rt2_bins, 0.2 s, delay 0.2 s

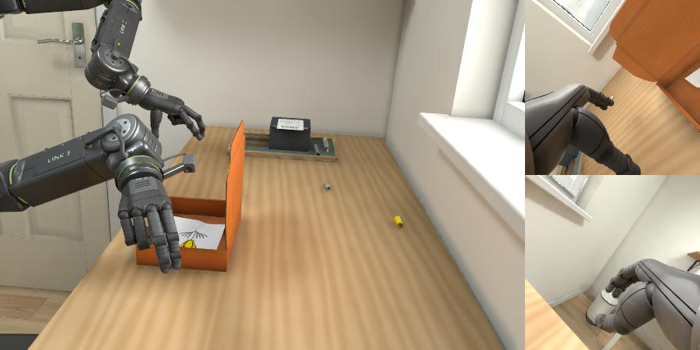R 572 -429 122, 26 -44 -86, 16 -86 48, 32, tips 13 17 104, 20 61 105, 5 62 106, -8 34 55, -18 33 50. L 531 40 143, 26 14 -95, -97 4 -26, 81, tips 12 11 103, 20 -87 105, 5 -90 105, -8 -34 55, -18 -33 50. Base. Camera 648 -968 443, 6 93 -35, 100 -5 5

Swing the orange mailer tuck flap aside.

0 128 128 128 128 128 128 153 128 128 128 128 128 128 128 128 128 128 128 128 128 128 128 128 128 128 128 128 128 0 128 128 128 128 128 128 128 128 128 128 128 128 128 128 128 128 99 126
